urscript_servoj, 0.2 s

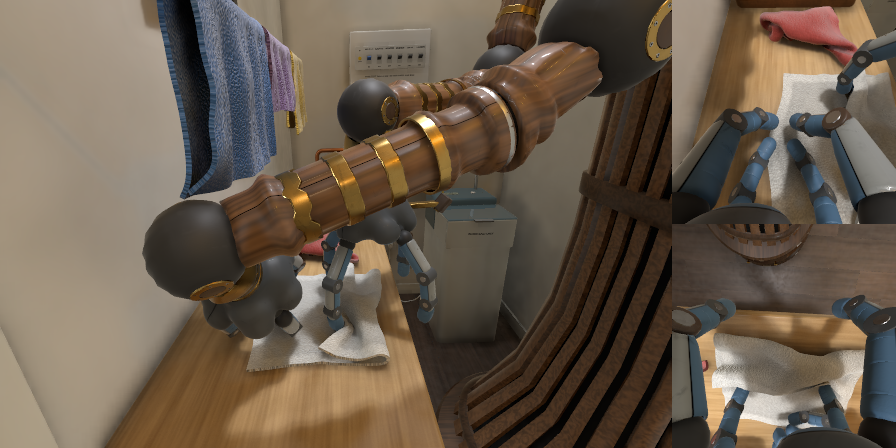R joints -39 16 -6 74 3 -91 -4, 490 152 894, -4 -1 -100, 66 75 -3, 163, tips 0 -91 179, 91 0 179, 0 91 179, -91 -1 179. L joints 6 22 13 52 40 -91 21, 656 171 895, 0 -74 -67, -71 -47 52, 33, tips 0 24 179, 23 0 179, 0 -29 181, -25 -6 179. Torso joints 667. Base. Camera 533 632 1202, 3 -93 -36, -100 -2 -3
servoj([-0.6784, 0.2730, -0.1077, 1.2867, 0.0483, -1.5840, -0.0702]) # right
rq_move(42) # right
set_thumb([0.000, -0.091, 0.179]) # right
set_index([0.091, 0.000, 0.179]) # right
set_middle([0.000, 0.091, 0.179]) # right
set_ring([-0.091, -0.001, 0.179]) # right
servoj([0.1093, 0.3844, 0.2232, 0.9031, 0.7041, -1.5800, 0.3727]) # left
rq_move(212) # left
set_thumb([0.000, 0.024, 0.179]) # left
set_index([0.023, 0.000, 0.179]) # left
set_middle([0.000, -0.029, 0.181]) # left
set_ring([-0.025, -0.006, 0.179]) # left
set_torso([0.667])
set_base([0.000, 0.000, 0.0000])

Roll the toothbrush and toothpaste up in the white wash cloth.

servoj([-0.6768, 0.2701, -0.1074, 1.3101, 0.0480, -1.6029, -0.0686]) # right
rq_move(44) # right
set_thumb([0.000, -0.089, 0.179]) # right
set_index([0.090, 0.000, 0.179]) # right
set_middle([0.001, 0.091, 0.179]) # right
set_ring([-0.090, -0.001, 0.179]) # right
servoj([0.1216, 0.3543, 0.2278, 0.9635, 0.7075, -1.6197, 0.3790]) # left
rq_move(204) # left
set_thumb([0.000, 0.025, 0.179]) # left
set_index([0.025, 0.000, 0.179]) # left
set_middle([-0.001, -0.033, 0.182]) # left
set_ring([-0.031, -0.004, 0.181]) # left
set_base([0.000, 0.000, -0.0001])
